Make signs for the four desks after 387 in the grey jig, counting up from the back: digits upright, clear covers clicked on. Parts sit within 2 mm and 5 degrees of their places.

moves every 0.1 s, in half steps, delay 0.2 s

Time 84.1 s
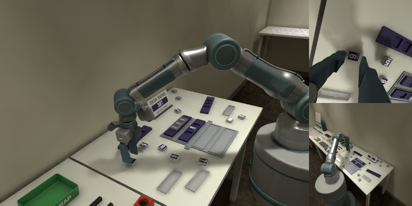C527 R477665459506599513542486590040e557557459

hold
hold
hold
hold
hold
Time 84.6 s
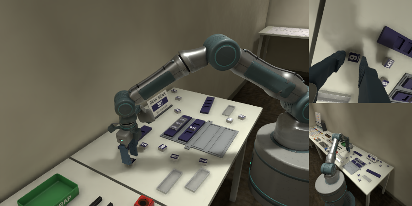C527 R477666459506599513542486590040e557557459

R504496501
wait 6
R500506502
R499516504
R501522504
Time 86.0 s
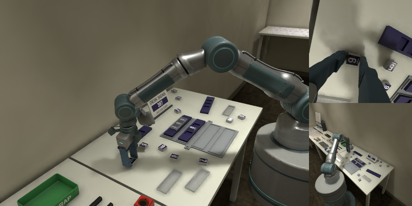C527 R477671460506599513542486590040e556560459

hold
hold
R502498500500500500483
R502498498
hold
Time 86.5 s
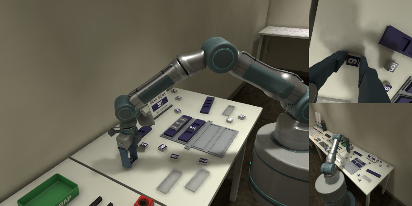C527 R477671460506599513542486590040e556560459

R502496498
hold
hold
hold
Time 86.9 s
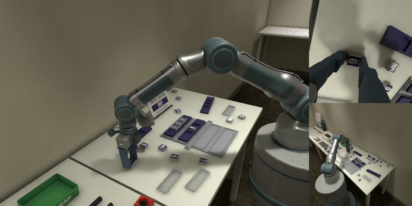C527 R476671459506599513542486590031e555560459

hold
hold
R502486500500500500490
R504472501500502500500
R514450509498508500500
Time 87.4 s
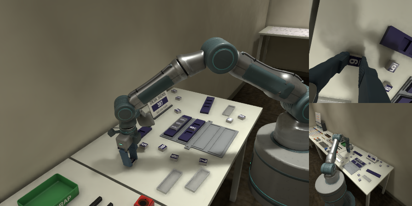C527 R476671459506599513542486590030e556560459

R529436522498516500500
R559432547498534500500
R586442567498552498500
R606458583496564499500
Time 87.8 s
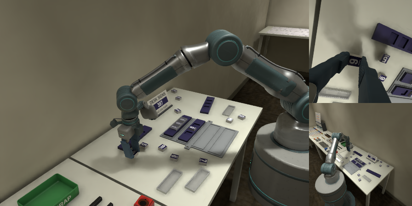C527 R482659464507599511553487584030e562550462

R611476588496568499500
R616488590498570498500
R616492590498570498500
R616494592496570499500
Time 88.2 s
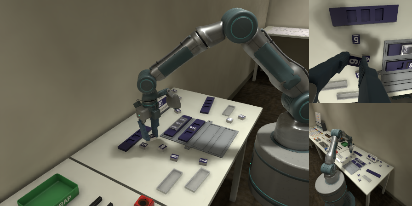C527 R504654482510599503586490550030e576535473

R614498592496570499500
R614502590498570500500
R613506588498570500500
R611512588498568502500
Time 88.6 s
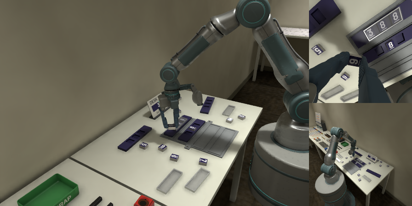C527 R528654501509599495600491502030e589526483

R607520587498564502500
R591528572500554502500
R569534555500542500500
R542534532502526500500
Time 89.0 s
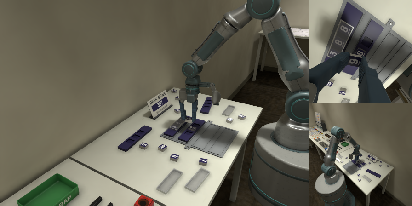C527 R549658518503599490591493458030e601521493

R520532516502512498500
R507522505
R502512502500500500500
hold
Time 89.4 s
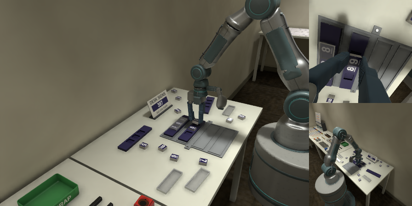C527 R555665522503599490585493447030e599523497

hold
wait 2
R500498498
R499500496
hold
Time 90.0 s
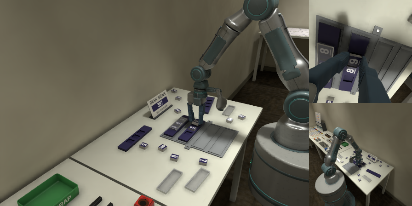C527 R555665522502599490585493447030e599524498

hold
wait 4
R502502500
R502506502500500498500
R502508502
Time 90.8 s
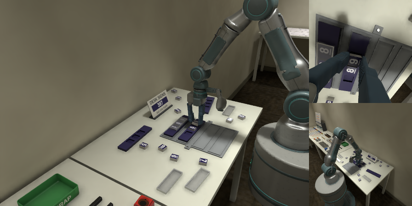C527 R555666522502599490585493447030e599524498

R502504502
R504500501
R506500501
R506500501
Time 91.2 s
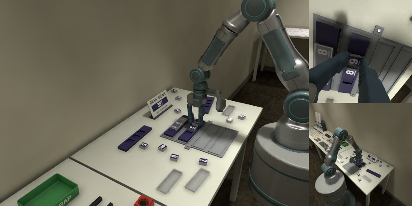C527 R555667522503599490585492447030e598525499

R506498499500500498500
R504500499501500494500
R500502498504500489500
R500504498503500487500
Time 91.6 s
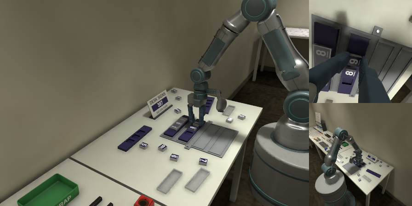C527 R556668523505599490585490447030e597525499

R498502498502500489500
hold
R500498500502500498500
hold
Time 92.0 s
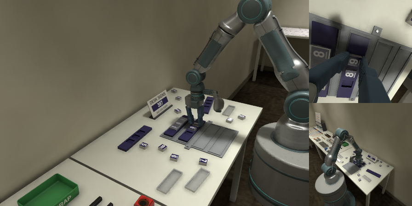C527 R555668522512599491584485447030e594527499

R502498500500500500500
hold
hold
R502498498500500500510
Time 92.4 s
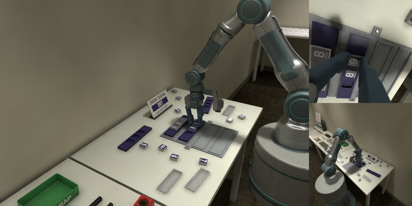C527 R555668522512599492583485447030e594527498

hold
hold
hold
hold
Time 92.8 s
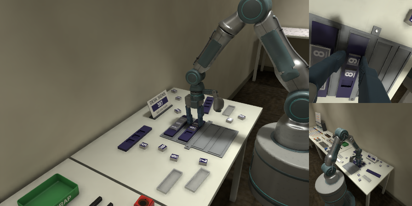C527 R555668522512599492583485447040e594527498

R502498500
hold
R502498500
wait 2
R502486500
R502474502
R501456514
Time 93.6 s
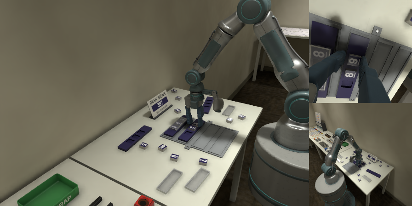C527 R555668522513599492583485447040e594527498

R495446534
R487446572
R481456609
R477470632500502500500
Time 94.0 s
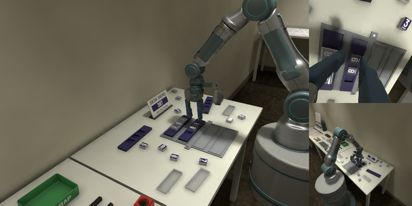C527 R554658530512599492584485447040e599524499

R475484640
R476492642
R476496642502500502500
R475500640
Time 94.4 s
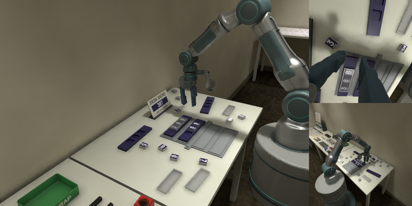C527 R549654558513599491583484446040e596532512

R475506640
R475514638
R475522632504502501500
R479532611
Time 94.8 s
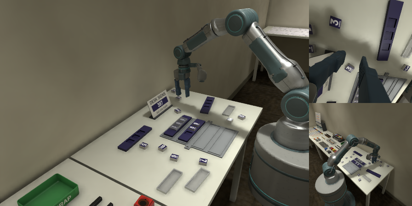C527 R544655588512599491583485446040e591548529

R485540583
R490538549
R493532524
R495520507
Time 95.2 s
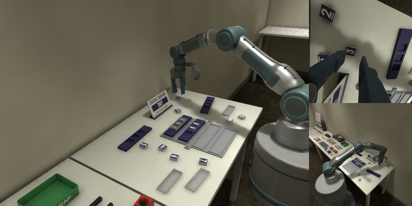C527 R541663606512599491582485445040e587566540

R498512500
R500504498
hold
hold
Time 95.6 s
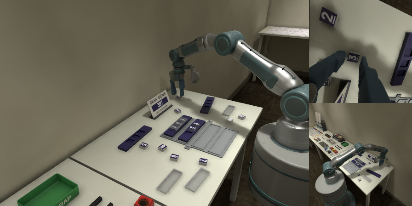C527 R540666608512599492582486445040e587569541

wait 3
R501496496
hold
hold
R501498496
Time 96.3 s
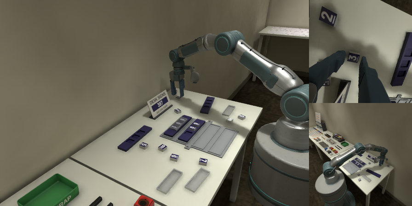C527 R540666607512599492583486445040e587569541

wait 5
R500508498
R500518498
R500522498
R500516498
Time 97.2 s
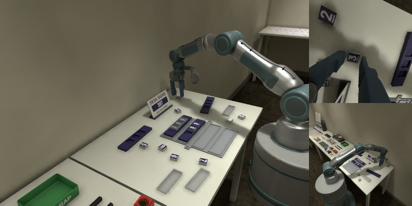C527 R540668607512599492582486445040e586570541

R502510498
hold
hold
hold
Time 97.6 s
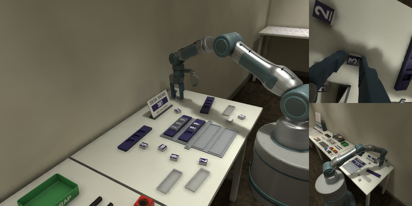C527 R540671607512599492583486445040e586571542

R500498498500500500483
R498498498
hold
R498498498
hold
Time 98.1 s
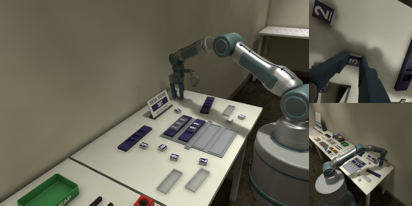C527 R540671608512599492583486445031e586572542

hold
R502498498500500500490
hold
hold
